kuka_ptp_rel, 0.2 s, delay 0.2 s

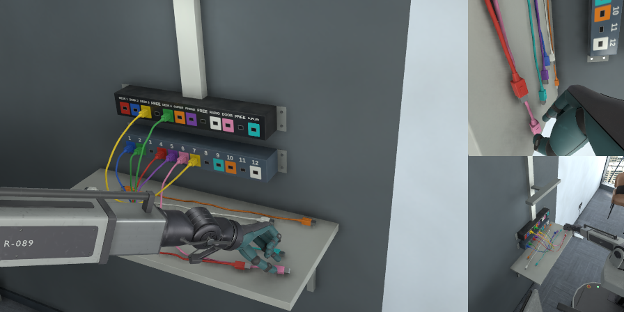R joints 31 69 85 7 -14 -65, 640 -368 30, 16 -66 -73, 97 22 2, 9, tips 16 28 122, 15 67 123, 6 36 86, -9 31 78, -18 32 70. Torso joints 688. Base. Camera -254 -810 820, 76 45 -46, 49 -87 -5

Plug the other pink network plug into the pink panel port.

PTP_REL {A1 0.41, A2 -0.53, A3 -1.2, A4 8.08, A5 1.07, A6 -7.67}
GRIP(9.1)
